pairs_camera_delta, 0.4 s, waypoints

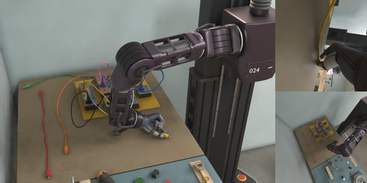R 94 158 1263, 73 68 6, 42 -53 74, 0, tips 12 31 104, 13 50 107, 6 37 55, -8 33 49, -18 34 44. Base. Camera 829, -1 -84 -55

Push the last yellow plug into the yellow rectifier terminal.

position x=-1 y=+0 z=-2 rotation rx=-0.2 ry=-0.2 rz=+0.4 thumb thumb_x=+4 thumb_y=+26 thumb_z=-13 index index_x=+7 index_y=-32 index_z=-18 middle middle_x=+0 middle_y=+0 middle_z=-2 ring ring_x=-1 ring_y=+1 ring_z=-1 little little_x=+0 little_y=+0 little_z=+0 | base forward=+0 left=+0 turn_left=+0.0
